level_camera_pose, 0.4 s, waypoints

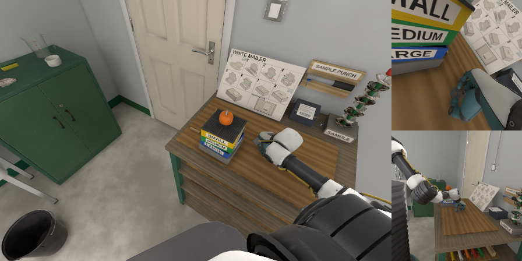R 306 686 477, 0 100 -2, -1 2 100, 13, tips 18 26 107, 18 65 108, 6 44 67, -10 40 60, -21 40 54. Base. Head -24 49. Camera 694, 0 76 66, 100 0 0
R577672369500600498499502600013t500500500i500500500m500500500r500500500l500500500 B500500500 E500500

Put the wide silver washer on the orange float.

R577671369500600498499502600000t500503498i501496499m500501497r499502498l500501498
